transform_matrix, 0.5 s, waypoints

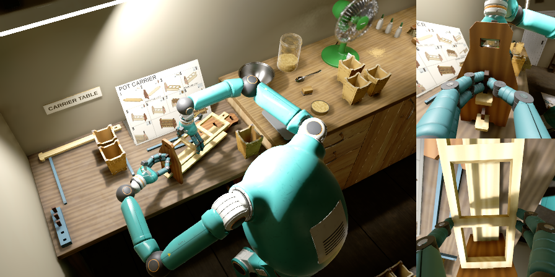R 487 68 125, 0 -3 -100, -99 -10 0, 106, tips 0 -64 145, 12 59 147, -12 59 147. L 476 212 147, 18 -98 -10, -98 -18 2, 1, tips 0 10 145, 12 -8 146, -12 -9 146. Base. Camera -416 754 1443, 49 -44 -75, -68 -73 -2
right matrix: 0.102 -0.995 0.003 0.487 -0.994 -0.102 -0.031 0.068 0.032 0.000 -1.000 0.125; gripper: 0.106; thumb: 0.000 -0.064 0.145; index: 0.012 0.059 0.147; middle: -0.012 0.059 0.147
left matrix: 0.036 -0.983 0.182 0.476 -0.097 -0.185 -0.978 0.212 0.995 0.018 -0.102 0.147; gripper: 0.001; thumb: 0.000 0.010 0.145; index: 0.012 -0.008 0.146; middle: -0.012 -0.009 0.146
base: 0.000 0.000 0.000

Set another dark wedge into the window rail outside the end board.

right matrix: 0.106 -0.994 0.007 0.487 -0.994 -0.107 -0.032 0.068 0.033 -0.004 -0.999 0.125; gripper: 0.090; thumb: 0.000 -0.026 0.145; index: 0.012 0.031 0.147; middle: -0.012 0.028 0.147
left matrix: 0.036 -0.984 0.173 0.476 -0.097 -0.175 -0.980 0.212 0.995 0.018 -0.102 0.144; gripper: 0.000; thumb: 0.000 0.011 0.145; index: 0.012 -0.007 0.146; middle: -0.012 -0.008 0.146
